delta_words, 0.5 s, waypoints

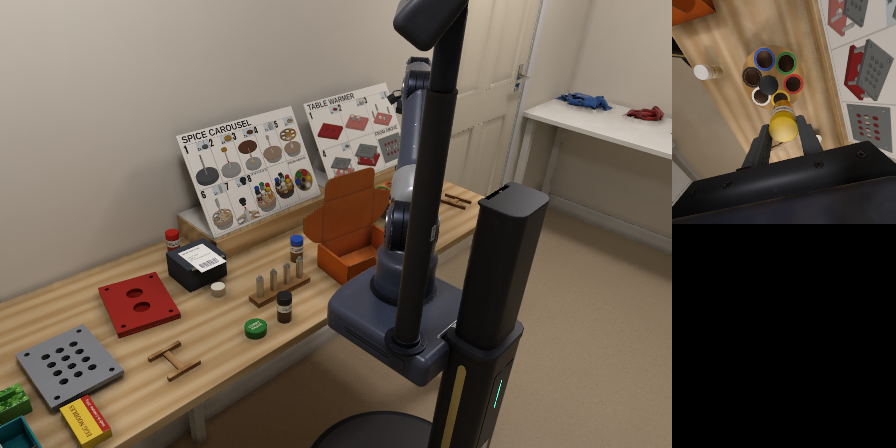R 273 645 1680, 0 100 -1, -66 1 75, 36. Base. Camera 902, 2 50 86, 100 -5 0

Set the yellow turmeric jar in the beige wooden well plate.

R right 18 down 89 near 14 tipaway 0 close 11 B500500500
